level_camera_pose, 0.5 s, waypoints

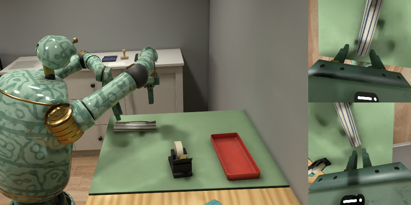R -47 611 1384, 2 98 -20, 7 20 98, 16. L -202 665 1360, 24 97 -8, -1 -8 -100, 62. Base. Camera 738, -2 41 91, 100 5 0
R488653596502598480507520598016 L450666590524597492499492400062 B500500500

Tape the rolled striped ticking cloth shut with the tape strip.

R495647569500600491567507573022 L451668583540592500500500400066
